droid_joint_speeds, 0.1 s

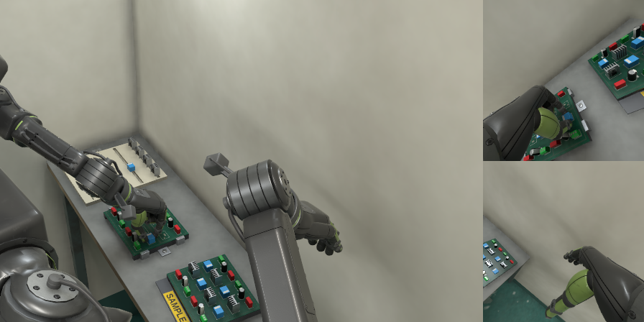R joints 65 67 -38 131 -111 98 -127, 411 -269 309, 0 0 -100, 100 0 0, 96, tips 15 -12 123, 21 106 124, 4 106 125, -13 107 122, -28 104 102. L joints 61 49 -93 119 24 -66 78, 434 149 33, -1 0 -100, -99 13 1, 3, tips 16 -34 124, 16 -58 125, 7 -45 63, -10 -43 56, -22 -42 51. Torso joints 451. Base. Camera -88 -646 940, 57 57 -59, 73 -68 6

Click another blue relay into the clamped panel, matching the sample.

[0.00, -0.01, 0.00, -0.01, -0.01, 0.00, -0.01, 0.00, 0.000, 0.000, 0.000, 0.000, 0.000, 0.000, 0.000, 0.000, 0.000, 0.000, 0.000, 0.000, 0.000, 0.000, 0.000, 0.00, 0.00, 0.00, -0.01, 0.01, 0.00, 0.00, 0.93, 0.001, 0.020, -0.002, -0.001, -0.019, -0.003, 0.000, 0.000, 0.000, 0.000, 0.000, 0.000, 0.000, 0.000, 0.000, 0.000, 0.000, 0.000, 0.00]
